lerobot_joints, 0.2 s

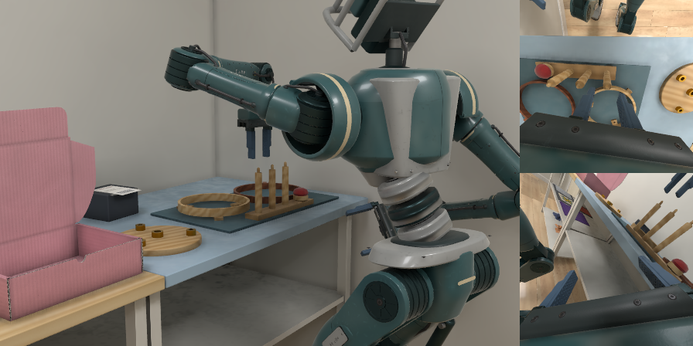R joints -45 24 3 121 -73 52 -152, 238 -128 766, 44 88 -19, 62 -14 77, 110. L joints 111 29 -100 106 -72 85 -103, 410 78 984, 0 0 -100, -3 100 0, 40. Torso joints 339. Base. Camera -899 1139 1240, 76 -62 -18, -63 -78 0
{"right_j1.pos": -44.7, "right_j2.pos": 23.8, "right_j3.pos": 2.8, "right_j4.pos": 121.3, "right_j5.pos": -73.4, "right_j6.pos": 52.0, "right_j7.pos": -151.7, "right_grip.pos": 100, "left_j1.pos": 111.1, "left_j2.pos": 28.9, "left_j3.pos": -100.5, "left_j4.pos": 106.1, "left_j5.pos": -72.3, "left_j6.pos": 85.2, "left_j7.pos": -103.3, "left_grip.pos": 37, "t1.pos": 339.3, "forward.pos": 0.0, "left.pos": 0.0, "turn_left.pos": 0.0}

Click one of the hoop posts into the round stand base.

{"right_j1.pos": -44.7, "right_j2.pos": 23.8, "right_j3.pos": 2.8, "right_j4.pos": 121.3, "right_j5.pos": -73.4, "right_j6.pos": 52.1, "right_j7.pos": -151.7, "right_grip.pos": 100, "left_j1.pos": 107.6, "left_j2.pos": 29.4, "left_j3.pos": -102.6, "left_j4.pos": 107.5, "left_j5.pos": -76.4, "left_j6.pos": 82.0, "left_j7.pos": -102.5, "left_grip.pos": 37, "t1.pos": 339.3, "forward.pos": -0.2, "left.pos": 0.0, "turn_left.pos": 0.0}
